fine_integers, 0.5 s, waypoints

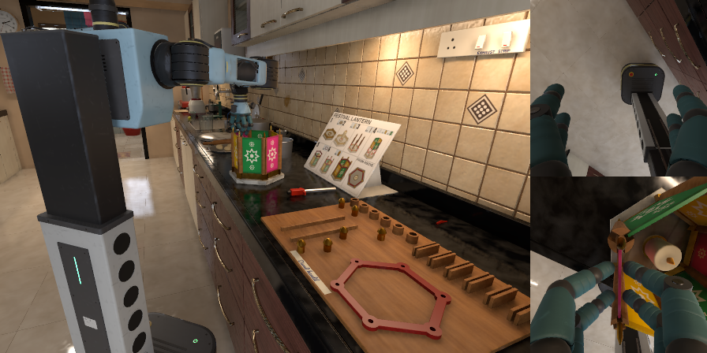R 565 -153 187, 0 -1 -100, -34 -94 1, 8, tips 19 -12 130, 19 12 130, -19 12 130, -19 -12 130. L 379 251 359, 0 0 -100, 0 -100 0, 112, tips 19 66 131, 19 -66 131, -19 -66 131, -19 66 131. Base. Camera -600 -662 415, 90 30 -32, 32 -95 1
56544,-15283,18660,30868,-5483,-44,774,1876,-1152,12991,1857,1242,13046,-1857,1191,13032,-1857,-1187,13012,37861,25079,35922,31396,12,-29,11170,1858,6611,13104,1857,-6608,13104,-1857,-6608,13104,-1857,6614,13101,0,0,0

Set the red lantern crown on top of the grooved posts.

55523,-17373,23006,30791,-5893,-49,2324,1876,-1980,13137,1857,1986,13077,-1857,2002,13101,-1857,-1990,13147,37829,25085,35933,31402,13,-5,11170,1858,6611,13104,1857,-6608,13104,-1857,-6608,13104,-1857,6614,13101,2,2,0
